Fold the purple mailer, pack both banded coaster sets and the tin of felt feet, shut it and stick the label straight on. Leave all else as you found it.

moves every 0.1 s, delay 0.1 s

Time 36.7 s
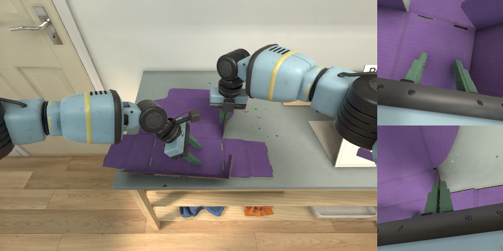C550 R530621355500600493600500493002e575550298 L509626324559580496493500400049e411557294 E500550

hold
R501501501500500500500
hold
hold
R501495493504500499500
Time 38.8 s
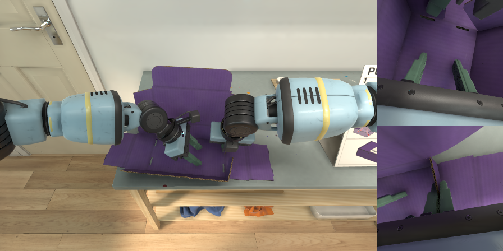C550 R528623331502596529600500491003e596545293 L509626324560580496492500400049e411557294 E500550

R499521496492501500500 L480465499502499509493e489458502
R499517497 L467454496506500514493
R500513497497500500500 L455461490508501520493
L449465488508501521493
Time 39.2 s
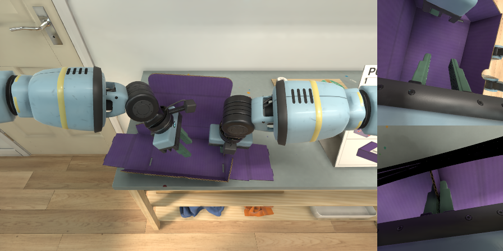C550 R528626330502597523599500489003e595547293 L498612322545589502492506400031e406542294 E500550

L448470486507500520493e478454484
L450484476505500513493e473469480
L453499466502500506493
L454508460500500503493
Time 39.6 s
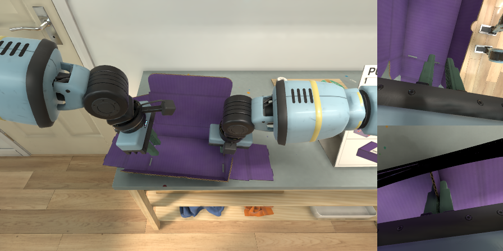C550 R528626330502597522599501489002e595547293 L476603312524597511490514401017e395524287 E500550

L458514462501501501493
L468528476506500500495
L480542492511500500497
L492546505514500499497e494531499
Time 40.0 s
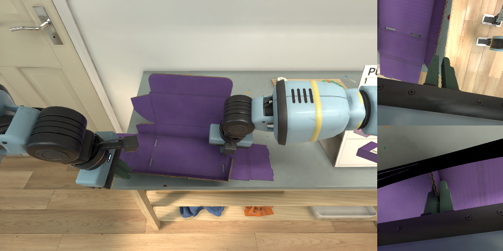C550 R528626330502597522599500489002e596547293 L460612299523596518490521403005e379528275 E500550

L498541513514500499500
L496520518508500499500e499519499
L492499521503500500500e493506493
L494489524e496497496
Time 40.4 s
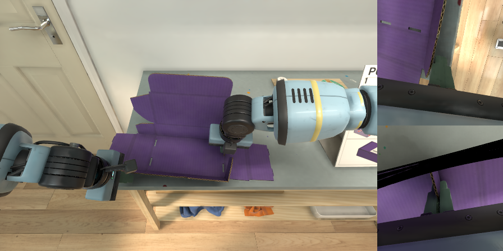C550 R528626329502597522599500489002e596547293 L458625303525592532490535407000e377540274 E500550

L500488525
L508486525
L515487523
L521489519
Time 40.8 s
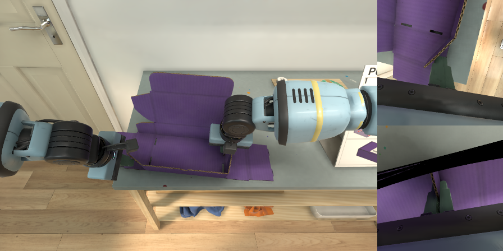C550 R528626330501597522599501489002e596547292 L458620313524591532490536407000e378538275 E500550

L525492514
L527496507
L528499500e523498517
L527503493
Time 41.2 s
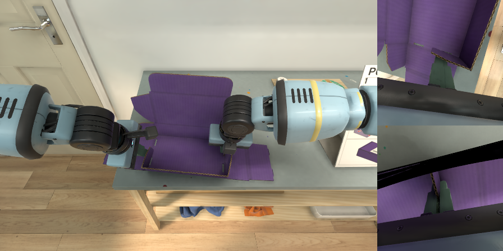C550 R528626330502597522599500489002e596547293 L470616319524592532490536407000e387536282 E500550

L525505489
L519508486
L513508486
L507506491
